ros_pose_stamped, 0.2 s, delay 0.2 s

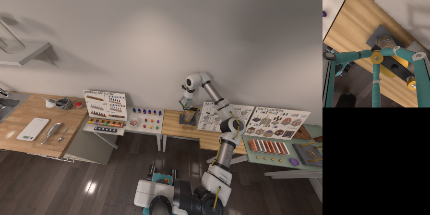R 647 -115 1102, 0 0 -100, 17 -99 0, 21, tips 0 -16 198, 15 7 199, -15 9 199. Base. Camera 76 5 1875, 56 9 -82, 16 -99 0
pose: {position: {x: 0.6475, y: -0.1150, z: 1.1018}, orientation: {x: 0.997, y: 0.083, z: -0.001, w: 0.002}}
gripper: {position: 0.0207}
thumb: {thumb_x: 0.0000, thumb_y: -0.0159, thumb_z: 0.1978}
index: {index_x: 0.0154, index_y: 0.0066, index_z: 0.1987}
middle: {middle_x: -0.0151, middle_y: 0.0089, middle_z: 0.1993}
base: {forward: 0.0000, left: 0.0000, turn_left: 0.000}

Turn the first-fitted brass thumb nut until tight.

pose: {position: {x: 0.6496, y: -0.1162, z: 1.1025}, orientation: {x: 0.997, y: -0.080, z: 0.000, w: 0.001}}
gripper: {position: 0.0050}
thumb: {thumb_x: 0.0000, thumb_y: 0.0011, thumb_z: 0.1917}
index: {index_x: -0.0106, index_y: -0.0022, index_z: 0.1885}
middle: {middle_x: 0.0095, middle_y: -0.0084, middle_z: 0.1873}
base: {forward: 0.0001, left: 0.0001, turn_left: 0.000}
